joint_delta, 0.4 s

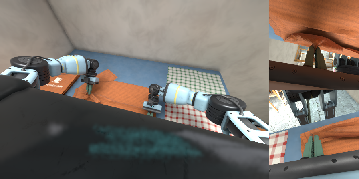R joints 74 9 -103 70 -61 91 -121, 273 -26 844, -80 2 -59, 2 100 0, 4. L joints 84 46 -109 61 106 -103 13, 366 437 872, -71 1 -71, -1 -100 -1, 6. Torso joints 510. Base. Head 14 54. Camera 94 18 1424, 56 14 -81, 25 -97 0

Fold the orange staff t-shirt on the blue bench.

R544538495624459440578497 L564610522688482502583501 B500500500 E500499
